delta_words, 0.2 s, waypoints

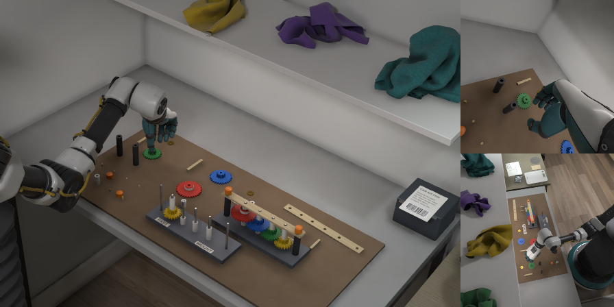R -139 1183 1625, 0 100 -1, 14 1 99, 31, tips 15 24 124, 21 69 125, 4 70 125, -13 70 122, -27 72 109. Base. Camera 1263, 3 60 80, 100 -5 0

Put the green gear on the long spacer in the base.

R left 6 down 11 away 27 tipaway 0 close 1t500500500m500501500r500500500l499500500 B500500500
